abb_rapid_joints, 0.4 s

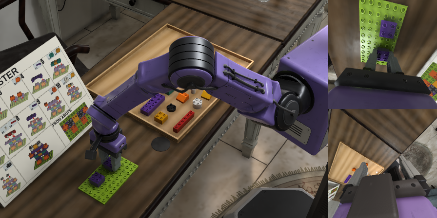R joints 135 30 46 60 91 118 -172, 593 -303 302, 0 0 -100, -52 -85 0, 94. L joints 159 40 -29 106 -22 -45 -83, 385 527 28, 0 0 -100, 98 21 0, 30. Torso joints 641. Camera -311 977 1069, 51 -49 -71, -69 -73 0
T_ROB_R: MoveAbsJ [134.5,30.3,45.9,59.6,90.7,117.8,-171.9], vmax, fine, tool0;
T_ROB_R: g_MoveTo 94.0;
T_ROB_L: MoveAbsJ [158.9,39.6,-29.2,105.8,-21.6,-45.3,-83.3], vmax, fine, tool0;
T_ROB_L: g_MoveTo 30.4;
Set_torso [640.9];

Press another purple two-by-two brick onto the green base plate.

T_ROB_R: MoveAbsJ [134.2,29.8,45.9,58.9,90.7,118.0,-172.1], vmax, fine, tool0;
T_ROB_L: MoveAbsJ [157.1,40.5,-28.7,105.3,-22.4,-43.8,-83.5], vmax, fine, tool0;
T_ROB_L: g_MoveTo 1.4;
